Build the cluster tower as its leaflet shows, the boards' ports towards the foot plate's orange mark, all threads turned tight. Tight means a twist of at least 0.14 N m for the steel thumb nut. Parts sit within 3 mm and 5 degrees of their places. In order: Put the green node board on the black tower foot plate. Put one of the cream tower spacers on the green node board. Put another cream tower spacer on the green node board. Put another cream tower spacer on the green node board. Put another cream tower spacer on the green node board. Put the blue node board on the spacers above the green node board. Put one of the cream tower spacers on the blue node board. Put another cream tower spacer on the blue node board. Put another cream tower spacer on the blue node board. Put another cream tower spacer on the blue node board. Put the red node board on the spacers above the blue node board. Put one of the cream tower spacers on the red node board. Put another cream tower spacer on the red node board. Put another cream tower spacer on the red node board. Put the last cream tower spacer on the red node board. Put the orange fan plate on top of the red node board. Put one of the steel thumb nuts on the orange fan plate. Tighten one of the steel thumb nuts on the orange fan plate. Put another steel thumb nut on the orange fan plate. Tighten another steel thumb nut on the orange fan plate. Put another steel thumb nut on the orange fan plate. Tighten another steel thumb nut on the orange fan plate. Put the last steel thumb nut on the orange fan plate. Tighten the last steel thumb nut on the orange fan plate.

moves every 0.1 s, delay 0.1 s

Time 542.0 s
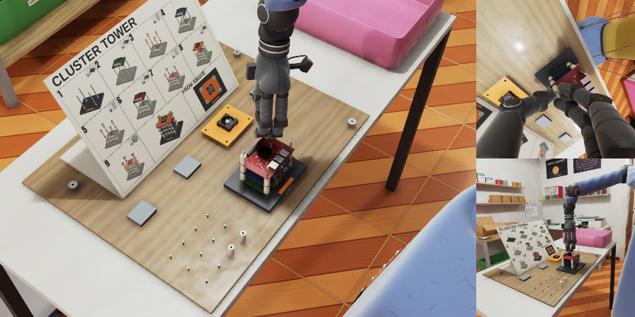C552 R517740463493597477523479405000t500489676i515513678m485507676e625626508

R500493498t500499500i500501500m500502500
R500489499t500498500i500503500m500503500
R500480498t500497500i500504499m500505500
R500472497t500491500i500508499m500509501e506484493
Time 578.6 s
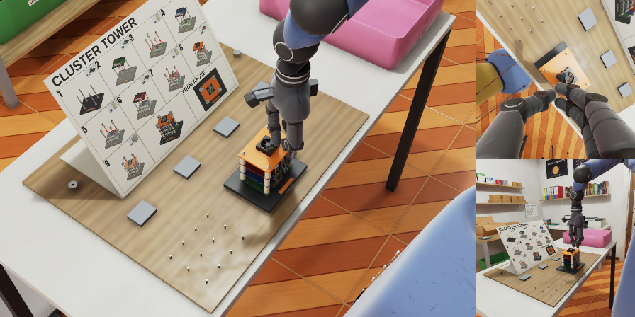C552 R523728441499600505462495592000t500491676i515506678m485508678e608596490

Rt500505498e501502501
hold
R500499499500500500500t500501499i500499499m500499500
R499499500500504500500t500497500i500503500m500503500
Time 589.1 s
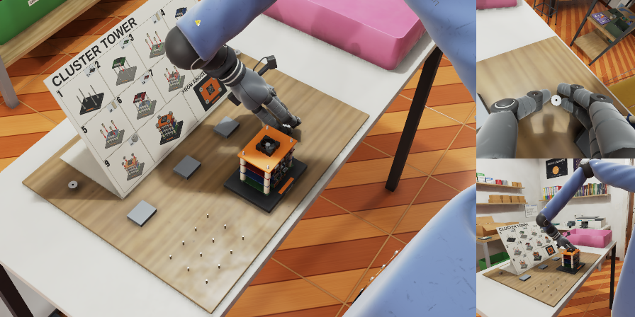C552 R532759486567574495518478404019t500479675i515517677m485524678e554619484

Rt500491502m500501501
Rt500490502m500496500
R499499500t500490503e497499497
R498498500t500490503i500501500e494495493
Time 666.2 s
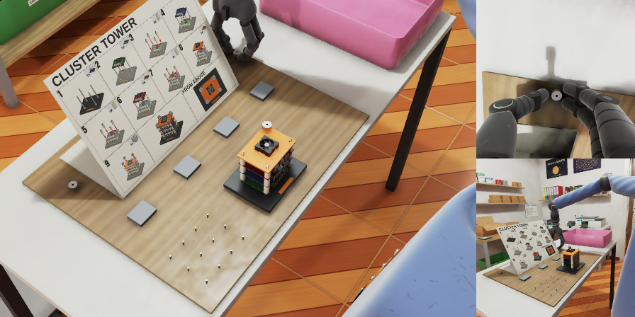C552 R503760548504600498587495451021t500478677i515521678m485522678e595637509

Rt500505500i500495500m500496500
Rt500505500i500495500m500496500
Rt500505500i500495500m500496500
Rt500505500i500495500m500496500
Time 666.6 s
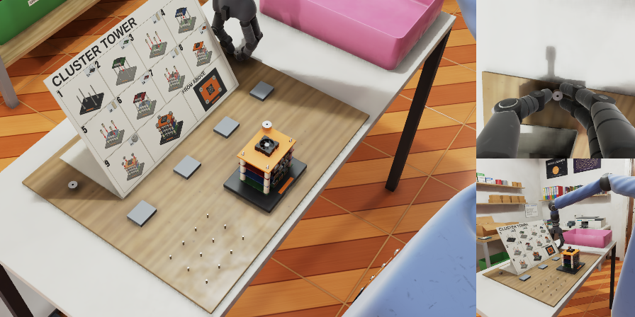C552 R503760548504600498587495451010t500484677i515515678m485517678e595637509

Rt500501499i500499500m500501500
Rt500504498i500498499m500498499
Rt500507497i500496498m500496498
Rt500505498i500496498
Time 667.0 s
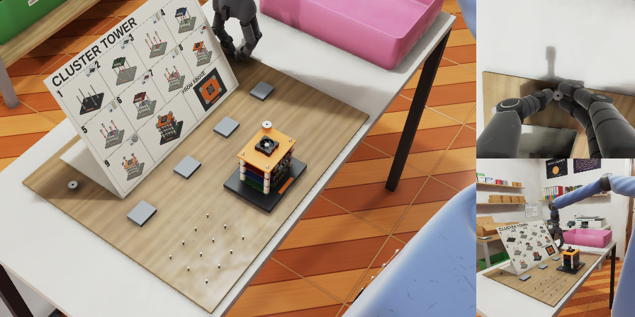C552 R503760548504600498587495451008t500485677i515514678m485517678e595637509

R500497498i500497499
R501494498m500497499
R504487495501496501500
R508480490501492501500
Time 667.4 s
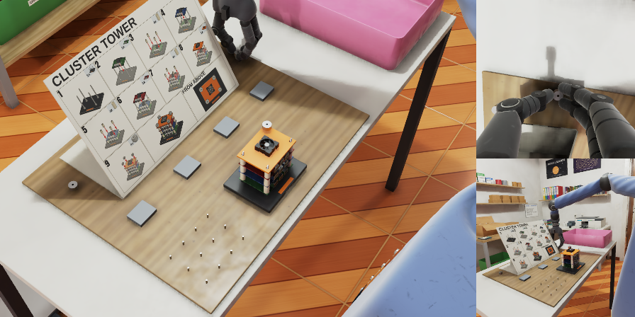C552 R503758547504600498588496453007t500486676i515514678m485517678e597635509

R513471483500487500500
R517465478500482500500e517472493
R520461475500479500500i500496498m500496499
R522460474499477499500t500505498
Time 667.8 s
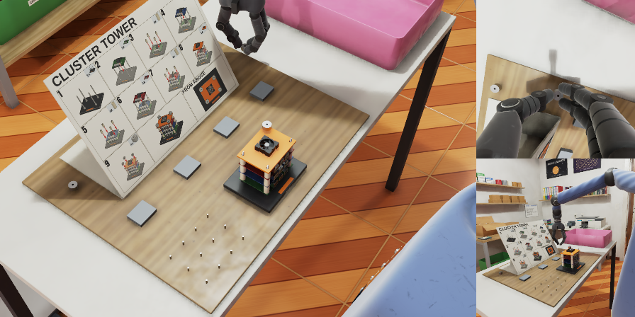C552 R509746541504600500596496472007t500486676i515514678m485517678e607623506

R522460473499476499500i500495498m500495499
R521462472499477499500
R517468467500477500500
R512475462500476500500e516478489
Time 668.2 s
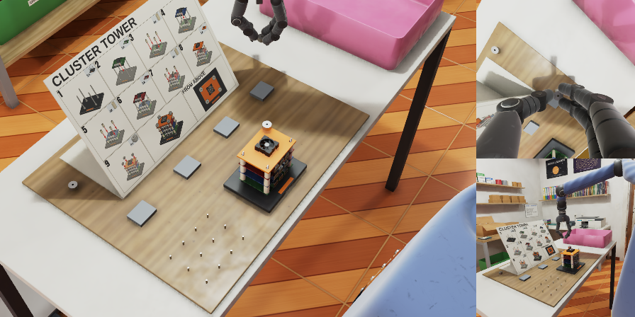C552 R518731529504600501600496506007t500486676i515514678m485516678e618611501

R506484456499476499500
R501491451499477499500
R499497448499477499500
R499499447499477499500
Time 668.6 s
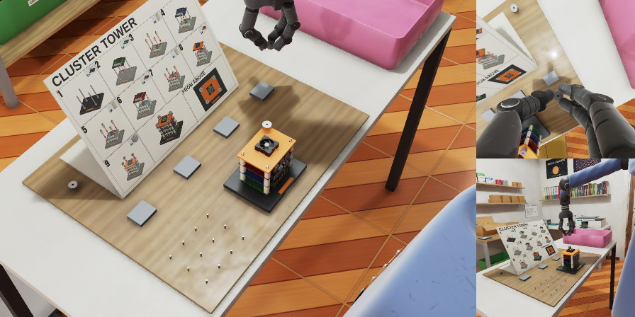C552 R521725508504600503590495544007t500486676i515514678m485516678e621604497

R499499446499477500500e497490494
R498498446499477500500
R499498446499477500500
R498499446499477500500
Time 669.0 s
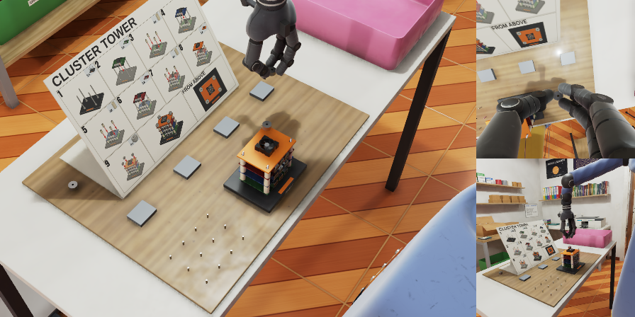C552 R521725488503600504572495569007t500486676i515513678m485516678e619599494

R498499446499476500500
R498499446499476500500e486491492
R498499446499477500500e485490491
R498499446499477500500e483492491
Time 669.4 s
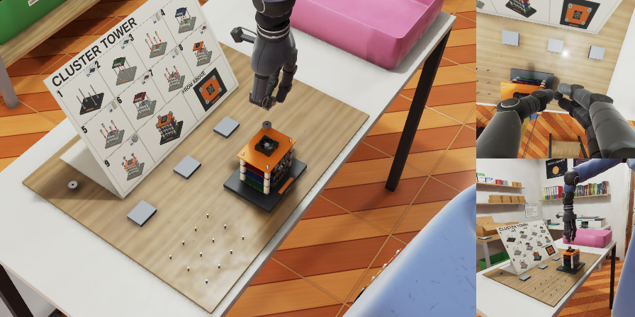C552 R520725463501600505540495591006t500486676i515513678m485516678e613594490

R498499447499477500500e482493492
R498500449499478500500e481494492
R499502457499481500500
R499504466499486500500
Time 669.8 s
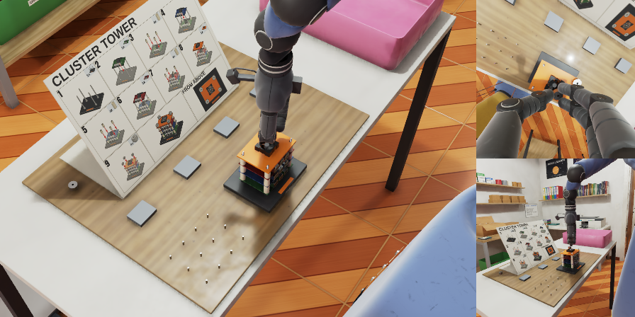C552 R519726443500600506509494599006t500486676i515513678m485516678e604590485

R499504479499491500500
R499504489t500503499i500498499m500497498
R499502495499499500500
hold
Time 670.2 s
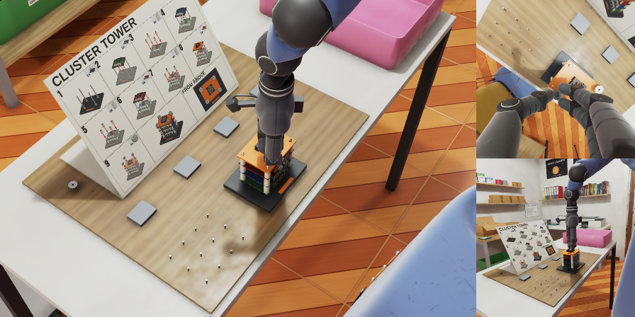C552 R519728437500600505501495600006t500486676i515513678m485516677e600590485

Rm500497499
hold
hold
hold
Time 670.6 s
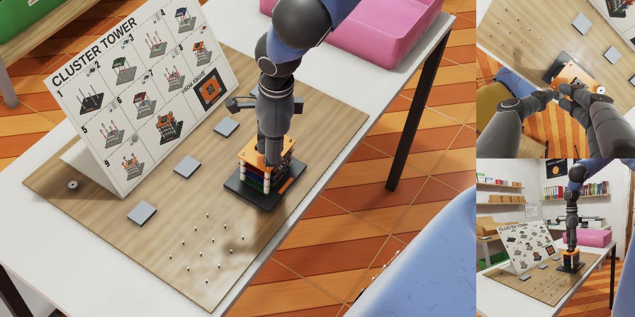C552 R519728437500600505501495600007t500486676i515513678m485516677e601591485

hold
R499501498
R498503497
R497505495
R496507494
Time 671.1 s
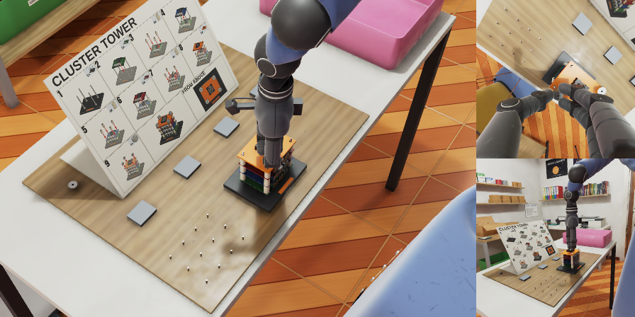C552 R519729436500600504501496600007t500486676i515513678m485516677e599591485

R497508495
R498507497
R500504499
R500502499
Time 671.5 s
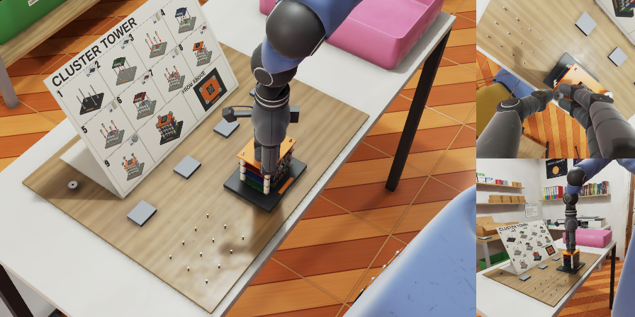C552 R517732435500600505501495600006t500486676i515513677m485516677e596593486

R500502499t500504498
R500502499t500505498m500496499
Ri500497499
hold
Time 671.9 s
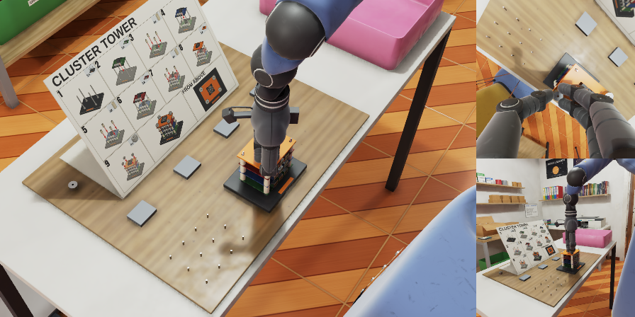C552 R517732435500600505501495600006t500485676i515513677m485516677e596593486

hold
R501500499
R501498500
R502495500e505497499
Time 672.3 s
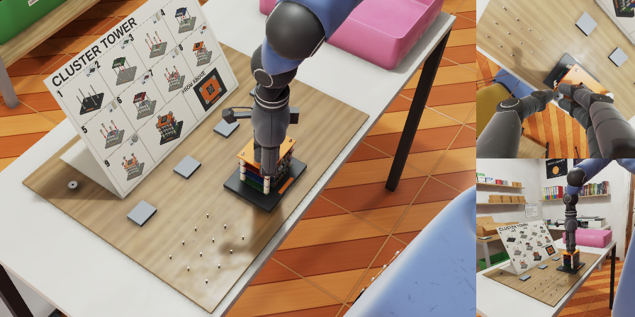C552 R517732435500600505501495600006t500485676i515513677m485516677e596593486

R502492500e507495498
R502490500
R502490500
R501492500
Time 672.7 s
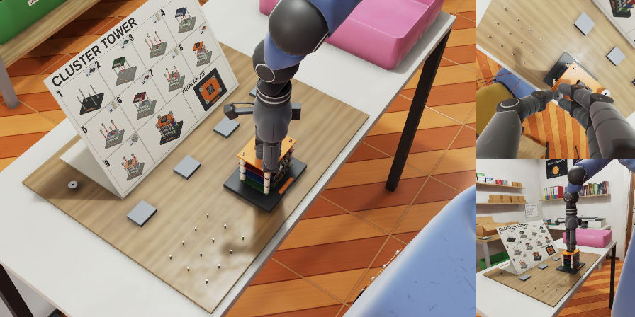C552 R518729436500600505501495600006t500486676i515513677m485516677e599591485

R501495500
R500497499
hold
hold
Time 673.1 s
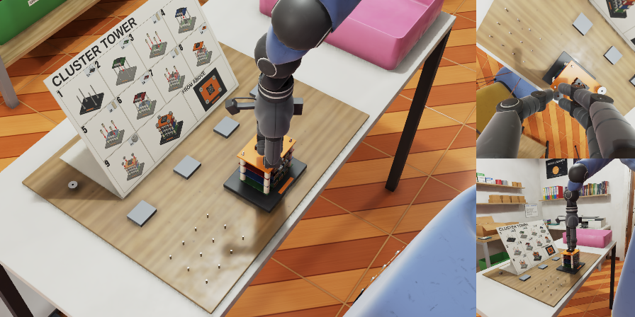C552 R519728436500600505501495600006t500486676i515513677m485516677e600590485

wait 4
R499501498
R498503497
R498505497
R497507497
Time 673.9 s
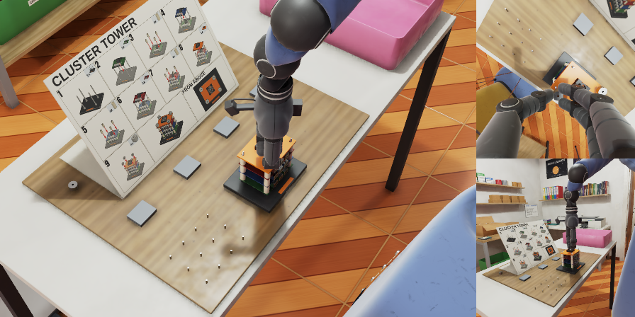C552 R518729436500600505501495600006t500486676i515513677m485516677e598591485

R497508497
R498507497
R500504498
R500502499
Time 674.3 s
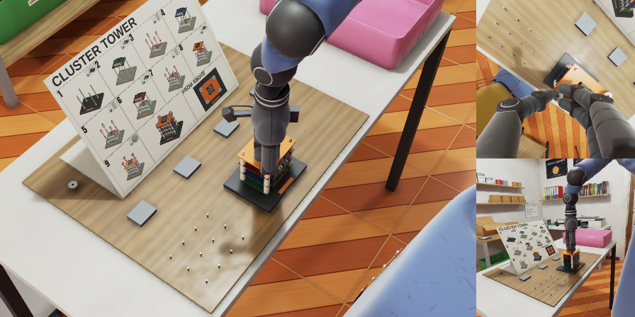C552 R517732435500600504501496600006t500486676i515513677m485516677e596593486

hold
R500501499
hold
hold
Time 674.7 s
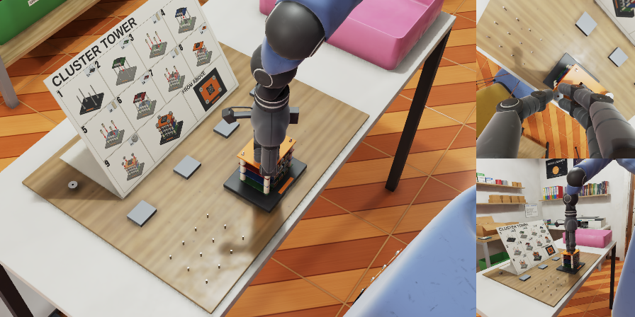C552 R517732435500600505501495600006t500486676i515513677m485516677e595593486

R501500499
R501498500
R502495500
R502492500
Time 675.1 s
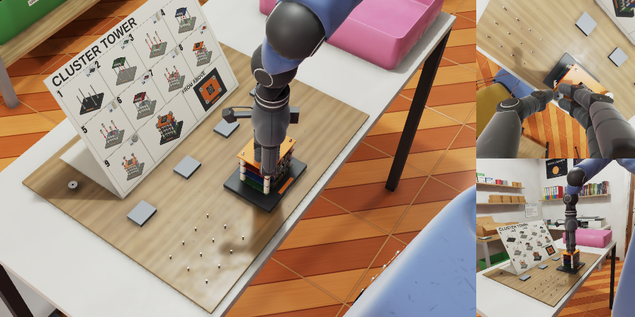C552 R518732435500600505501495600006t500486676i515513677m485516677e596593486

R502490500e509494497
R502490500
R501492499
R501495500
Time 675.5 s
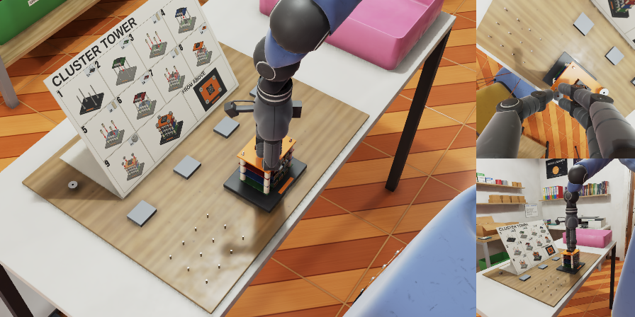C552 R519728436499600505501495600006t500486676i515513677m485516677e600590485

hold
R500498499
hold
hold
Ri500498500m500495498
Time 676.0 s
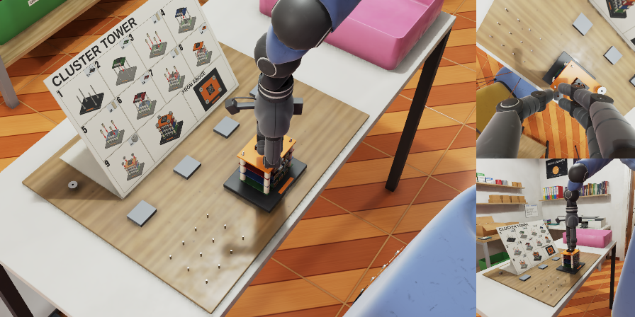C552 R519728436500600504501496600006t500486676i515513677m485516677e600590484

hold
hold
R499501498
R498503497
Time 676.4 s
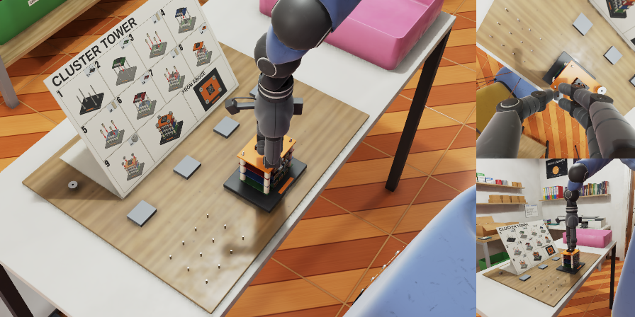C552 R519728436500600505501495600006t500486676i515513678m485516677e600590485

R498506497
R498507496500499500500
R498508497
R499507498
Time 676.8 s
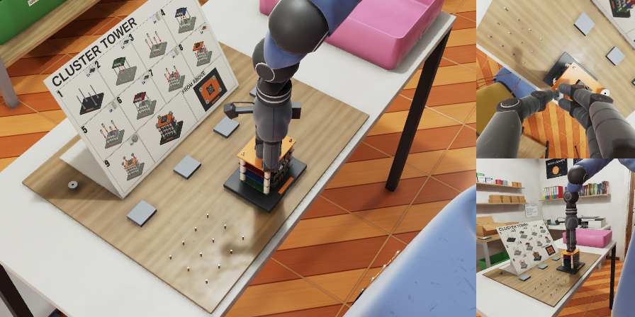C552 R518731435500600504500496600006t500486676i515513678m485516677e597592485

R499504498
R500502498
hold
hold
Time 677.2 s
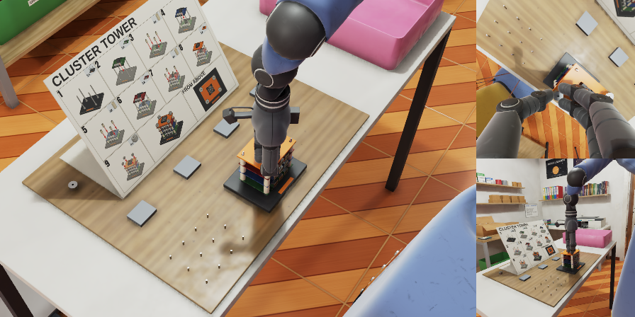C552 R518733435500600504500496600006t500486676i515513678m485516677e596593486

hold
hold
R499500499
R499501499
R499501499500501500500
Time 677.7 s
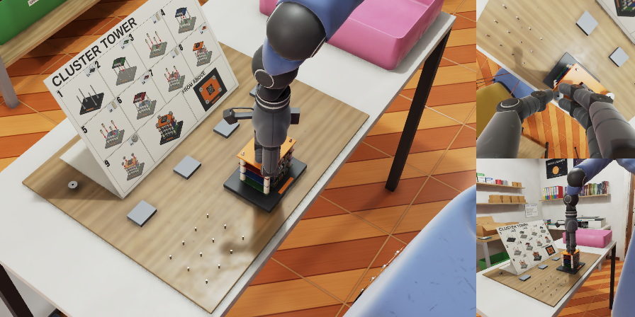C552 R518733435500600504500496600006t500486676i515513678m485516677e595594486

R499501498500504500500
R499501498500509500500
R498500499500521500500e497502501
R498500499500534499500
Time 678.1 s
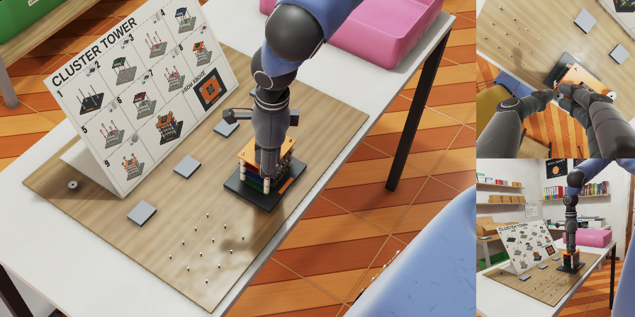C552 R518734435500600504511496599006t500486676i515513678m485516677e594594486

R497500500500544499500
R497500500500548500500e499508505
R498499501500549500500
R498499501500550500500e502508506
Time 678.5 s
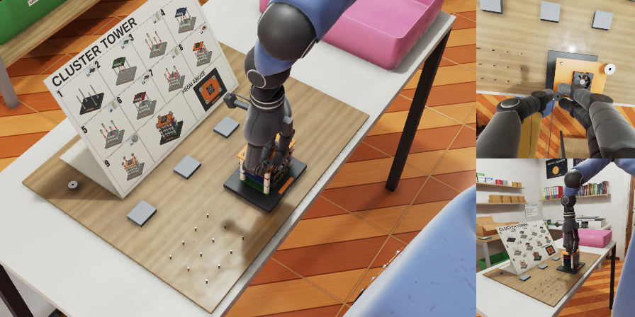C552 R517734436503600503575496566006t500486676i515513678m485516677e593596488

R498500501500550500500
R499499501500550500500e504510507
R499499501500549500500
R500499501500549500500t500504499i500497499m500494498e507511509
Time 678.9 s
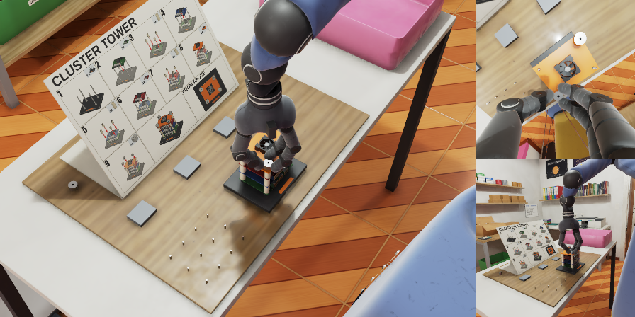C552 R517734437504600500600496507006t500486676i515513678m485517677e595600491

R500499501500549500500
R501499500500550500500i500496498e509511509
R501500500500549500500
R501499500500548499500e509510508
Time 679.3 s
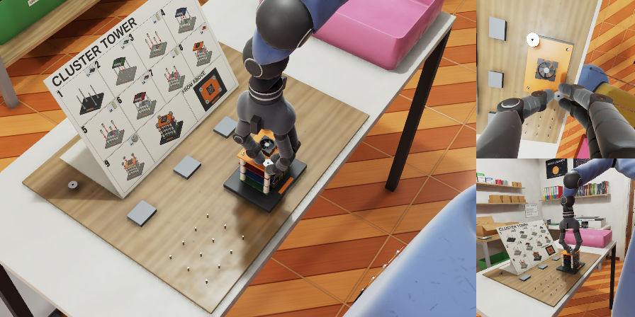C552 R517734438503600497579496438006t500486677i515513678m485517677e598604494

R501499500500541499500
R500499499500530500500
R499499499500517500500
hold
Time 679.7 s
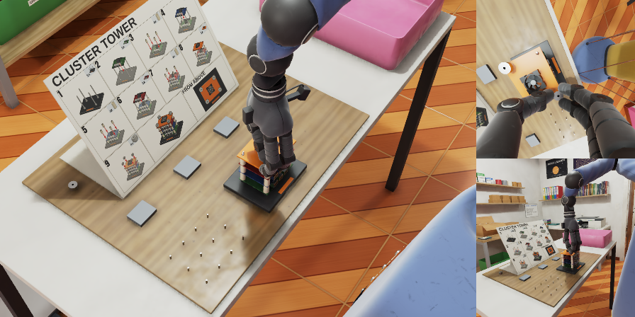C552 R518734438502600496536495407006t500486677i515513678m485517677e601607496

hold
hold
Rt500502499i500498499m500497499
R499497499t500501500i500499500m500499500
R499494498t500498500i500501500m500502500
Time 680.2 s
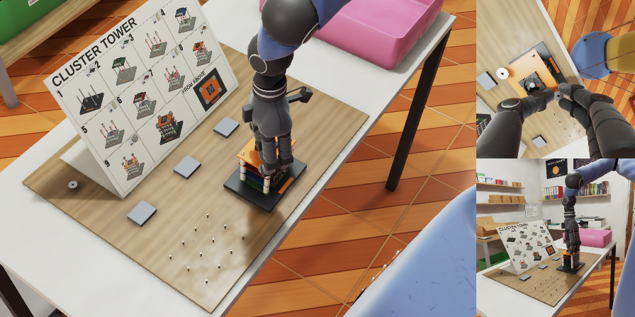C552 R518734438502600496534495406007t500486677i515514678m485517677e601607496

R499492498t500497500i500503500m500503500e505495498
R499491499e506494498
R500491499t500497500m500501500
Rt500497500m500498500
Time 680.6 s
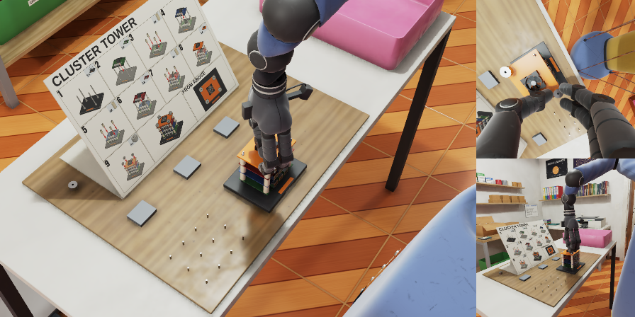C552 R517731438502600496534495406012t500483677i515516678m485520678e602604495

Ri500501500
Ri500501500
hold
R500498498501499500500t500505500i500496500m500497501
R500498497502492501500m500496501
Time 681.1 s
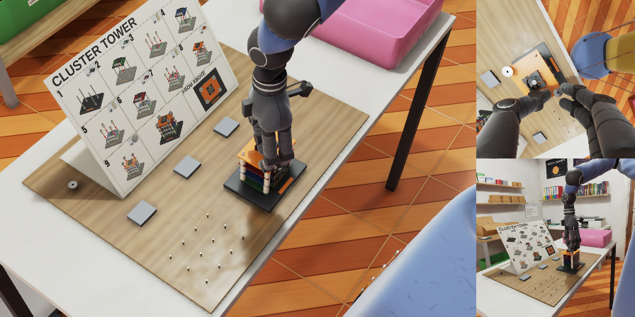C552 R518730438502600496534495406014t500480677i515517678m485517678e602604495

R500499497502482502500t500505500i500496500m500496500
R500499496503470502500t500503499e498494496
R500499496504460502500t500507497i500495498m500495498e498492495
R499499496503454502500t500501500i500499500m500499500e500494496
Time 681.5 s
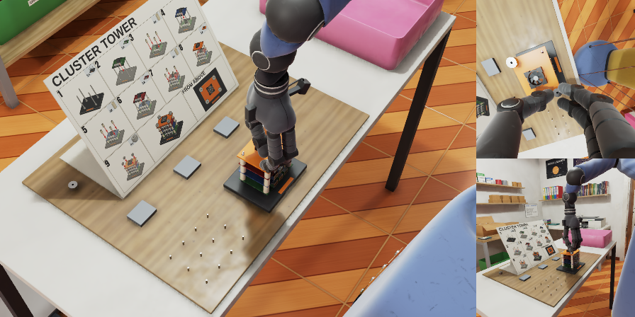C552 R518730437500600500563500423004t500486676i515513678m485513678e601601493

R499499497501453501500t500498501e504497499
R499499498500452501500
R500499498500452500500e504499501
R500499498500452500500
